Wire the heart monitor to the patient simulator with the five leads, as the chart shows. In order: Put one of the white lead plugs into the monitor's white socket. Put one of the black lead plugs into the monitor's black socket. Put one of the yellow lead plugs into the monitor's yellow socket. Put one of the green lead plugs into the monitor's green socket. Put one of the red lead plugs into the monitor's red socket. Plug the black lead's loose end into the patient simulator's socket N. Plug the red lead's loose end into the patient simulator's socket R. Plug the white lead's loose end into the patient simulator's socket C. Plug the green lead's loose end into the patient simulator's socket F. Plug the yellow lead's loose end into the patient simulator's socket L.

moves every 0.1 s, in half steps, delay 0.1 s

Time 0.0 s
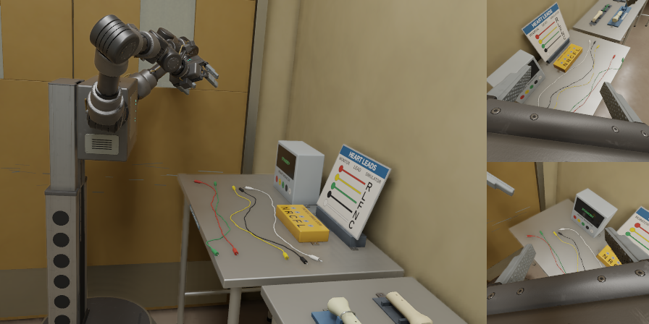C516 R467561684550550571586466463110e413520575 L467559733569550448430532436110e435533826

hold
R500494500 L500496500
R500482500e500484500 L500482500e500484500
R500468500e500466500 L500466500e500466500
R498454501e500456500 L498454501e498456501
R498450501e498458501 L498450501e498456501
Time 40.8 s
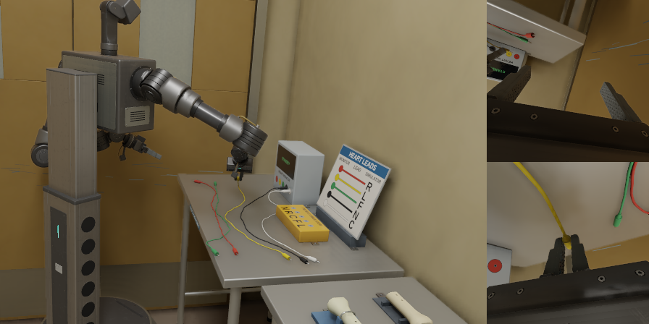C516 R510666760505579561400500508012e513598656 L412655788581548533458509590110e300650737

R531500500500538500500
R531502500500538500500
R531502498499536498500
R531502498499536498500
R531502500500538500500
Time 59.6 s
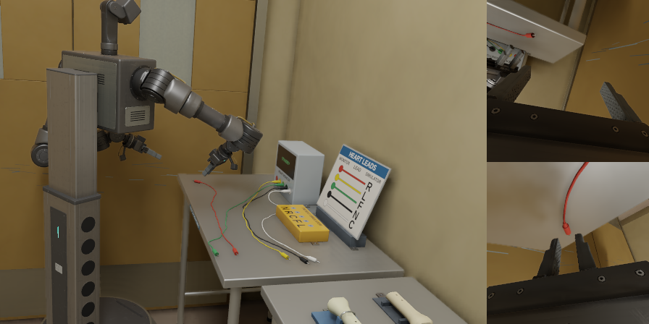C516 R471667770446580526457501410024e511604692 L412655788581548533458509590110e300649737

R489516507498500501500
R480526512499498502500
R473536516
R471540516500498500500
R473538516
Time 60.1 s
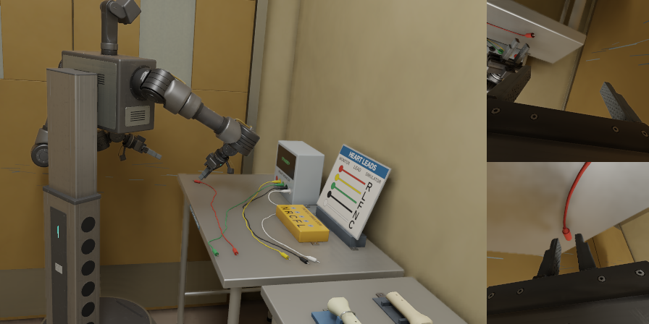C516 R465675774445580525459500409024e508609697 L412655788581548533458509590110e300649737

R478530512
R486520508500498500500
R493510504
R496504501500500500477
hold
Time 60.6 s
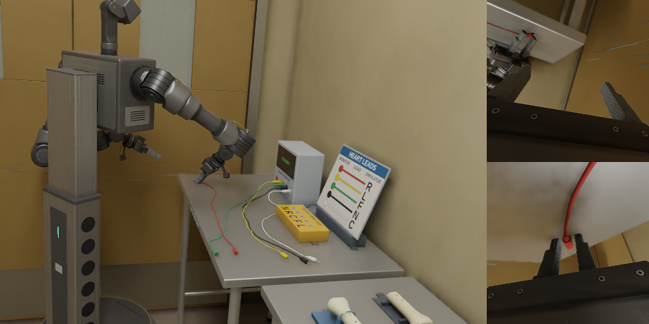C516 R462679775445580524459500409024e505611699 L412655788581548533458509591110e300649737

hold
hold
hold
hold
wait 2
R498494499
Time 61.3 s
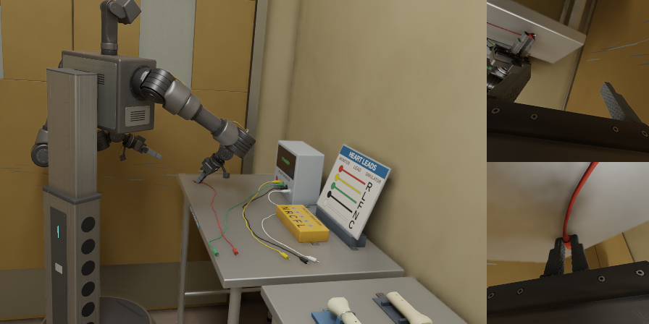C516 R462679775445580525459500409011e505611699 L412655788581548533458509590110e300649737

R501480498498504501500
R510462499500516500500
R520452497500526500500
R528450495500532500500
R536456495500536500500
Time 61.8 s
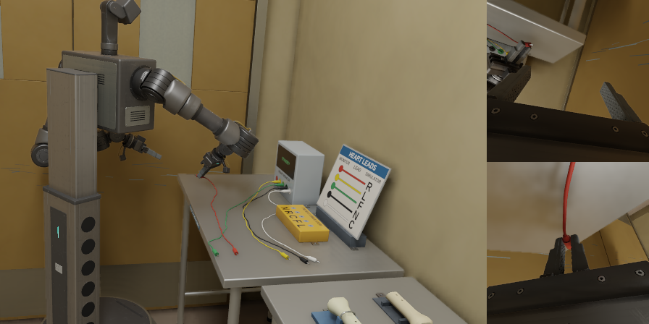C516 R465671775449580531447499415011e508610694 L412655788581548533458509590110e300649737

R538472496500538500500
R541488497500538500500
R541498497500538500500
R543500497500538500500
R543502497500538500500
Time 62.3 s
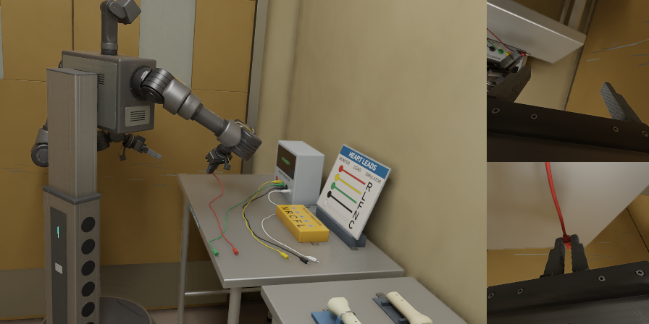C516 R477666774465580548418499442011e510608680 L412655788581548533458509590110e300649737

R541502497502538499500
R541502497502538499500
R543500497500538500500
R543502497500538500500
R541502497500538500500e501498481
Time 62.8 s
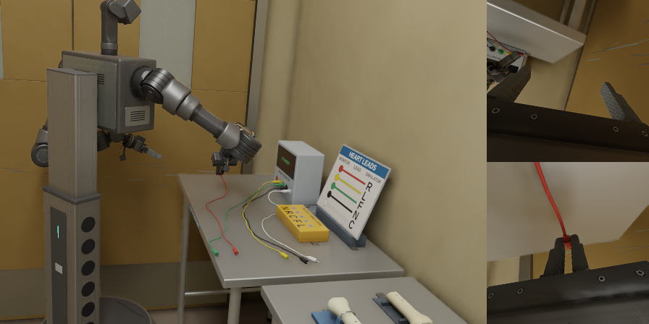C516 R488666773482580557404499471011e510609673 L412655788581548533458509590110e300649737

R541502497500538500500
R543500497499538498500
R543502497499538498500
R541502497500538500500
R541502497500538500500
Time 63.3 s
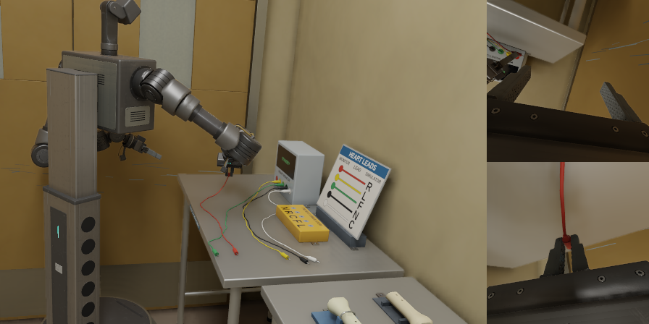C516 R499667772504580560400500507011e509610669 L412655788581548533458509590110e300650737

R541502497500538500500
R543502497500538500500
R543500497499538498500
R541500497499538498500
R541502499500538500500
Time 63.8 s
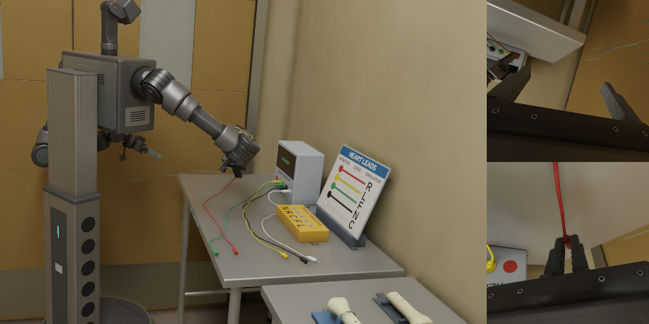C516 R511667771525580554409500542011e508612670 L412655788581548533458509590110e300650737

R541502499500538500500
R543500497499538498500
R541500497499538498500
R541502497500538500500
R541502497500538500500
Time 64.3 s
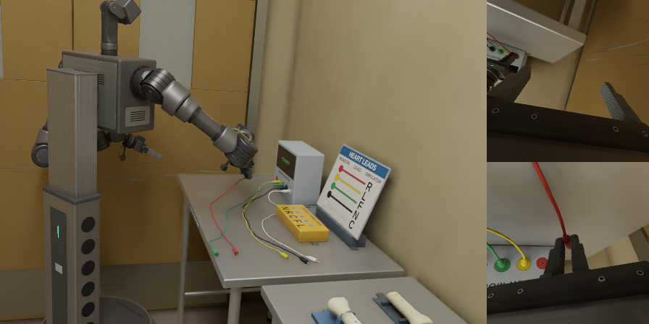C516 R522668770543580542430500571011e507614676 L412655788581548533458509590110e300650737

R543500497500540500500e493506543
R545502498499538498500
R548500502499538498500
R546502502498536501500
R542500503498534501500
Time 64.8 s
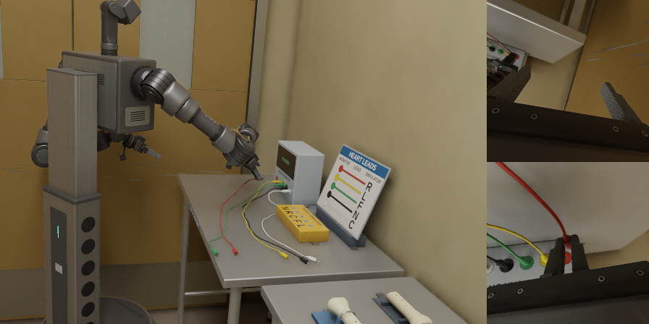C516 R535668770555580524460500592011e505616687 L412655788581548533458509590110e300650737

R530500502500526500500
R517500502499516498500
R509498502
hold
hold
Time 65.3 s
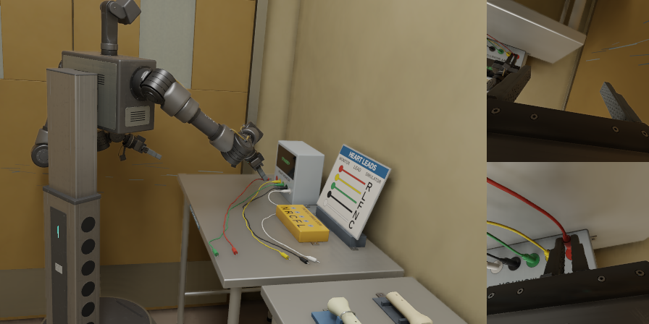C516 R541668771559580514476501597011e503617696 L412655788581548533458509590110e300650737

hold
hold
R509500502502500499500
R518498504
R522498504
R522500504501500502500
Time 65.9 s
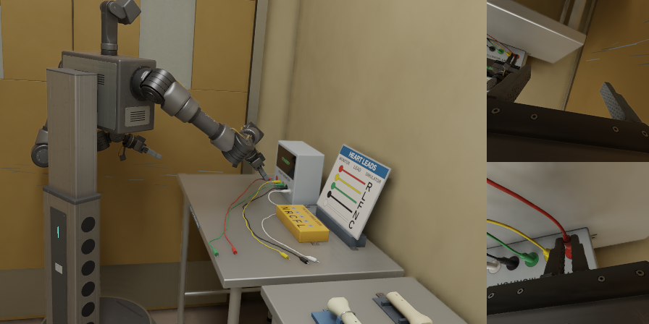C516 R542668771559580515476500597011e504616695 L412655788581548533458509590110e300650737

R522498506
R520498507
R520500505501500498500
R522500504
R526500505501500496500
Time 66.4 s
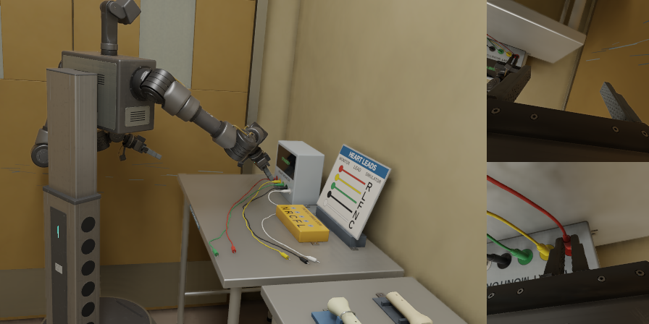C516 R548668772558580515476500597011e506613696 L412655788581548533458509590110e300650737

R529500507
R536500509502502493500
R540500510504502493500
R533500508
R524500504503502495500
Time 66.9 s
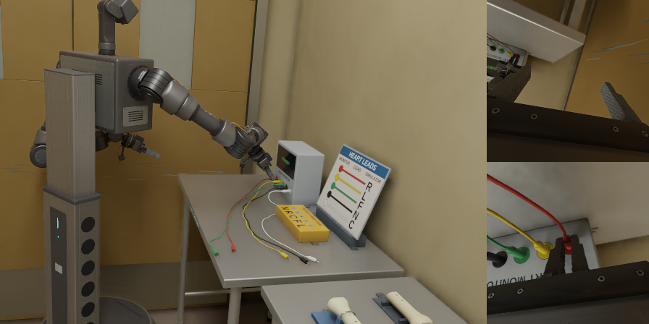C516 R550668773559579515475500597011e506611697 L411654787582547533458509591110e300650737

R511500501501502498500e505494495
R498500499502500499500
R495500497502500501500
hold
hold
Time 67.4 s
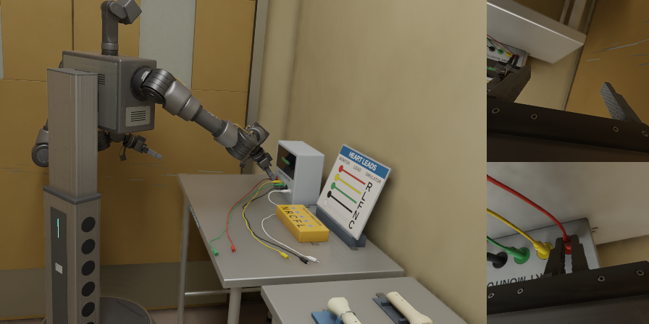C516 R550668773558580515476499597011e506611696 L413655788581548533458509590110e300650737

hold
R496500499498500501513
hold
hold
hold
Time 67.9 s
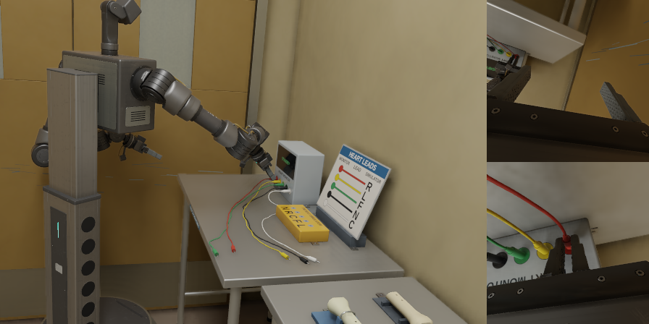C516 R550668773558580515475499597018e506611696 L412655788581548533458509590110e300650737

R498498499
R491494498
R482486496500496500500
R468474496500488500500
R461464500499478498500
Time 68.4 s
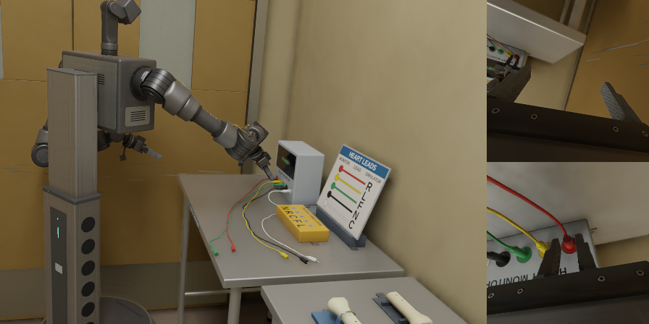C516 R547667772558580516474499597024e506612695 L412655788581548533458509590110e300650737

R457458510501472498500
R460456519501468498500
R469462529499466498500
R475466538500464500500
R479468539502466499500
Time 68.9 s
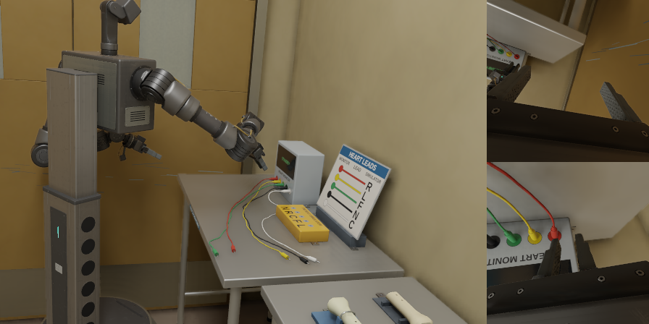C516 R537656776553579531450500587024e507612692 L412655788581548533458509590110e300650737

R481468538501466498500e514478498
R482468540501466498500
R480468541502466499500
R480466541502466499500
R481468538502466499500
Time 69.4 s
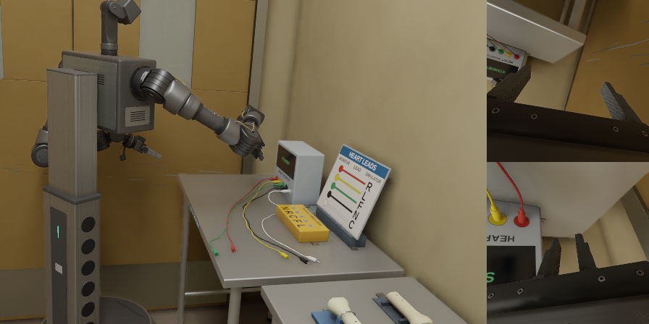C516 R532647787542578547425500566024e510607693 L412655788581548533458509590110e300650737

R485472535502466499500
R487476528502468499500
R489482522502474499500
R493488514502482499500
R496494507502490499500
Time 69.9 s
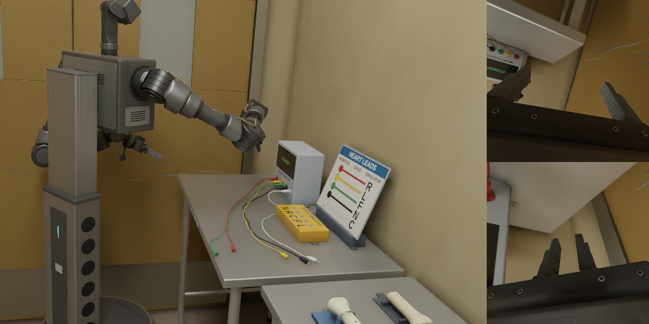C516 R528640796525577559408500540024e512603695 L412655788581548533458509590110e300650737

hold
hold
hold
B498500497
B492500490
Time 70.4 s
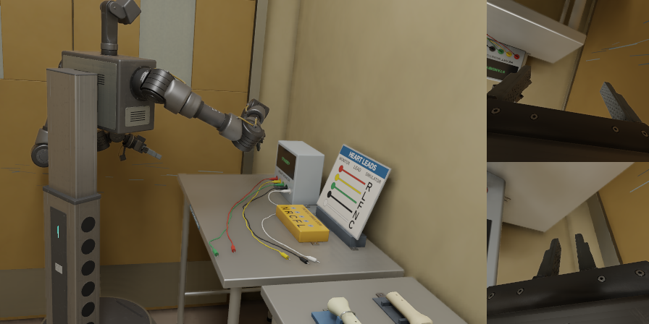C516 R527640796524576560407500537024e512603695 L412655788581548533458509591110e300650737

B482500478
R498496492500500500500 B473501465
B464502454
R499494490 L498496492 B457502446
B452503440
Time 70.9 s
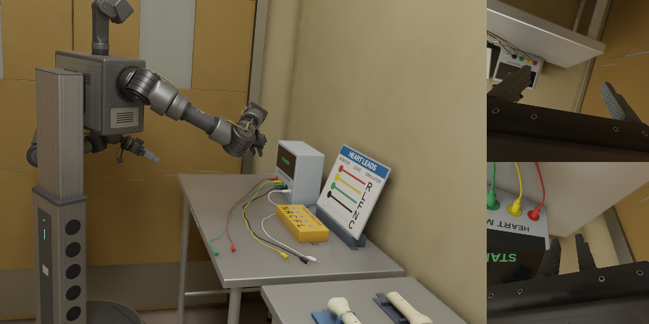C516 R529640765531576557412500548024e503602671 L413655772585548523470509595110e297650735

B447503433
B442504429
R496496499 L498498499 B440504426
B439504423
B440504425
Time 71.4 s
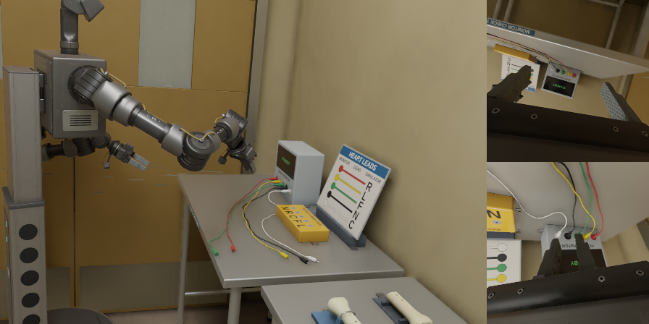C516 R517640698545576546428500570024e468602616 L408655734588548499496509600110e286650731

B441504426
B444504430
B449503437
B454503445
B462502454
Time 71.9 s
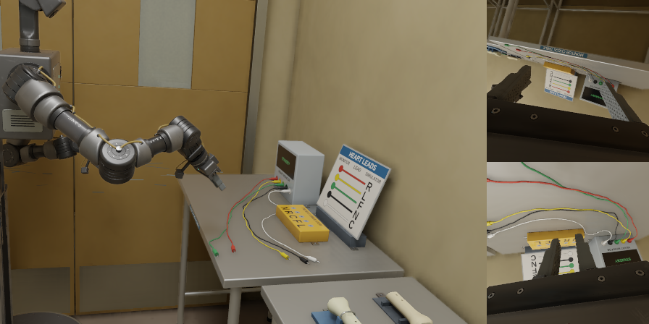C516 R488639637556576533449500586024e418602569 L392655701585548476523508597110e274650729

B471502464
R506504507 L503504505 B479501474
B488501485
R503502505 B497501494
B505501491
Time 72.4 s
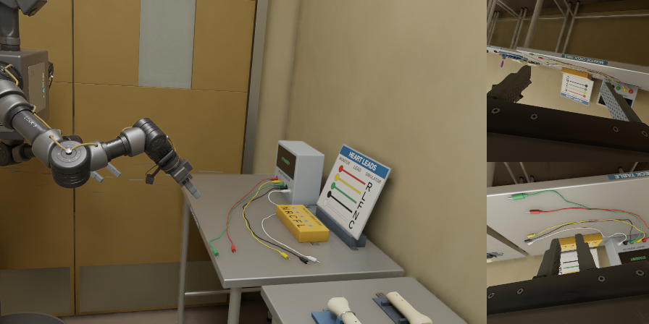C516 R472639616559576527459500591024e391602554 L383655690582548467533508594110e268650731

B513501480
B520500466
R503504495 L503500497 B526500454
B532499446
R501500498 B538498438
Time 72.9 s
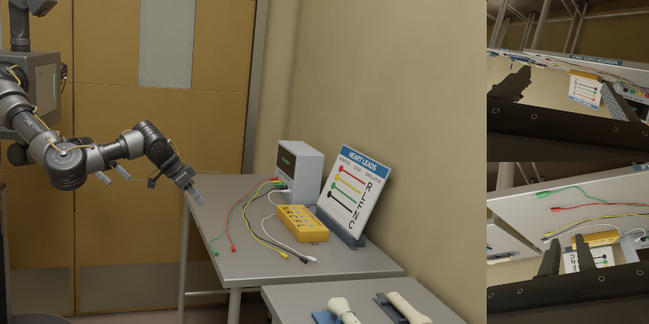C516 R477640600561576521468500595024e390602547 L396655682578548460542509591110e281650733

R501500498 B543498429
B545497426
L501500498 B548497421
B550496420
B550496419
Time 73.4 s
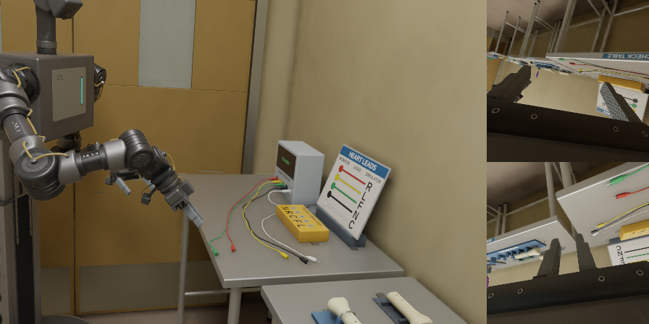C516 R479640554564576504494500600024e381602526 L422655654565548441564509576110e323650734

R498500499 B550496419
B548496423
B546496427
B543496433
B539497441
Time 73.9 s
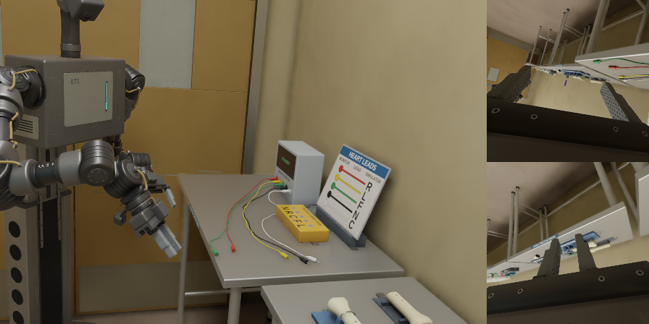C516 R466640505563576486523500597024e365602507 L441655617545548424583509555110e370650722

R501498502 B533497450
B527498460
B520498471
R499496504 B513498482
L499498504 B506499492
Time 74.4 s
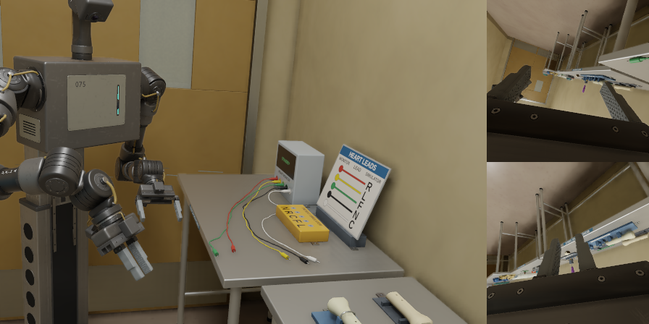C516 R454640479560576476538500592024e353602497 L447655594532548418591509541110e396650708

R501498504
R501498504
hold
hold
hold
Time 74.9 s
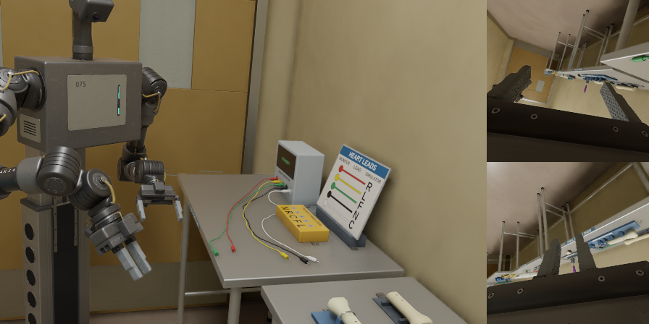C516 R454640479560576475539500592024e353602496 L448655594532548418591509540110e399650707

hold
L501500502
hold
hold
L513500501502500499494 B500500500
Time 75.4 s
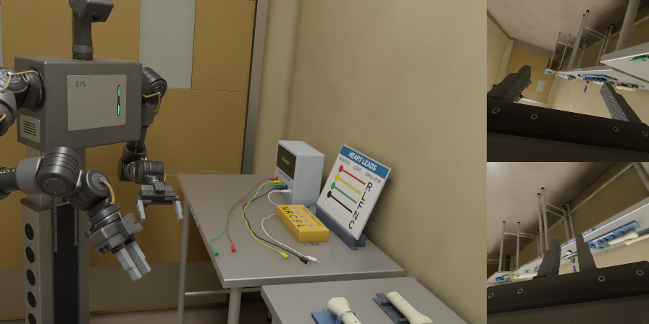C516 R454640479560576475539500592024e353602496 L448655594531548418591509540110e399650707

L527502501504500501487
L551504503505500503500
L572506506507500502482
L591508507509500502500
L602508508509500502492
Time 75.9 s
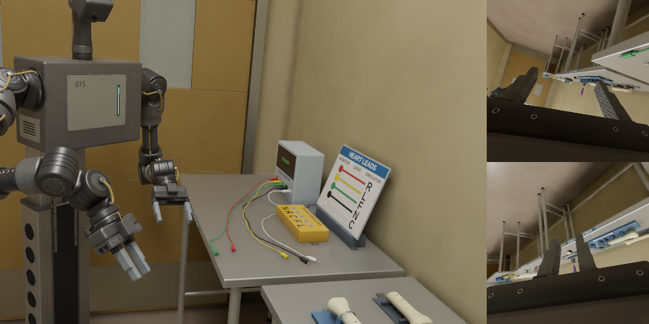C516 R454640479560576475539500592024e353602496 L460656594531552420591508540089e419651709

L604508509509500502500
L606508509509500502493
L606508509509502502500
L604506509509502502493
L606506509509500504500
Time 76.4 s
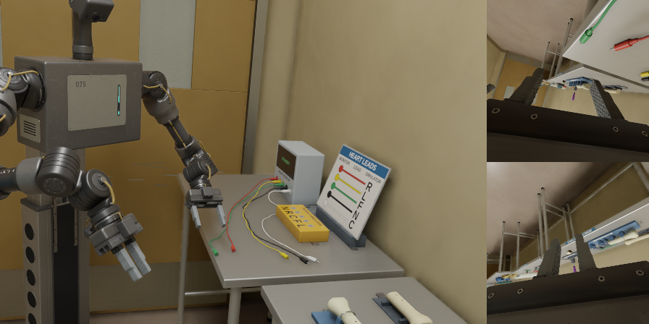C516 R454640479560576475539500592024e353602496 L489658596530558425591505541068e463638713

L606508509509500504492
L603508507509500502500
L604506509509500502493
L606506509509500502500
L605506507509500502493
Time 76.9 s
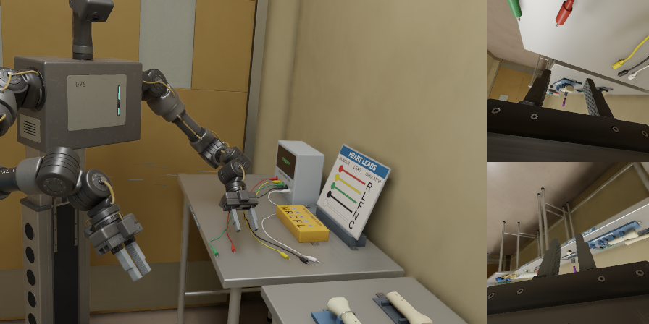C516 R454640479560576475539500592024e353602496 L518660599529565430591504541052e481626709

L605506507509500502500
L602508508508500500492
L600512508508500500500
L593516506509500502493
L578520506509498502500
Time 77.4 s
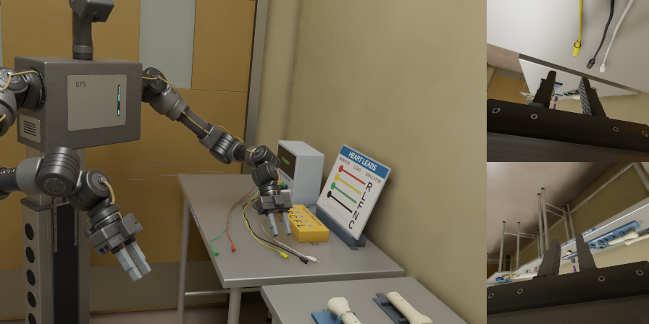C516 R454640479560576475539500592024e353602496 L549663600527571435591502540030e494616696

L557524505508498500494
L536520505506500500500
L515512502504500499500
L504506501
L500502500
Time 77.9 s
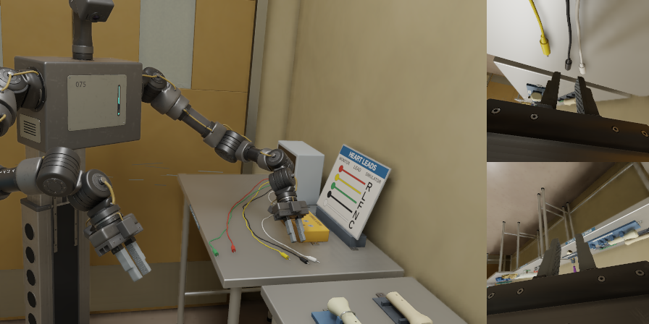C516 R454640479560576475539500592024e353602496 L557668601527574439591500541024e497614690

hold
hold
L501508496501498502500
L506516490501496502500
L509526481500494500500
L509534473500492500500
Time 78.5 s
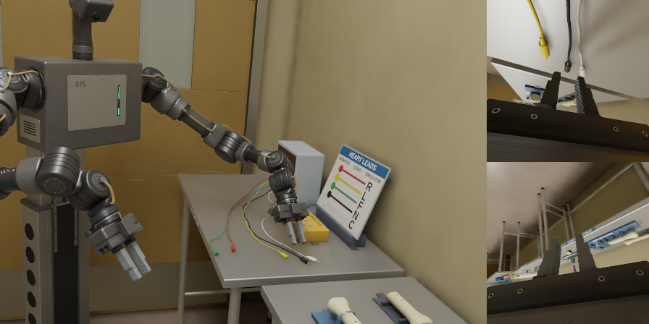C516 R454640479560576475539500592024e353602496 L558669600528574439591500542024e497614688

L513540470502492499500
L513536472502492499500
L509528479500492500500
L505518488
L503510495
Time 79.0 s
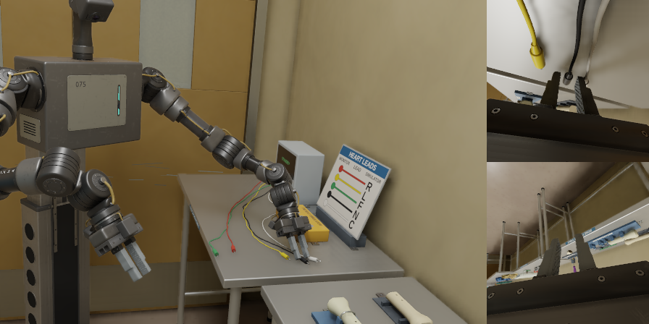C516 R454640479560576475539500592024e353602496 L561679593532575442587500549024e495616677

hold
L503508497500498500500
hold
hold
L501506498500500500476
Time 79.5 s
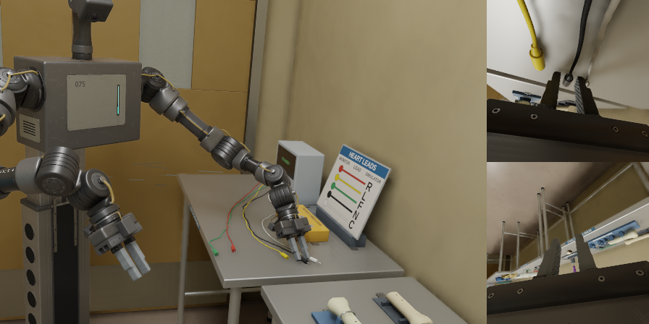C516 R453639479560576475539500592024e353602496 L561679593533575442587500550024e495617676

hold
hold
hold
hold
hold
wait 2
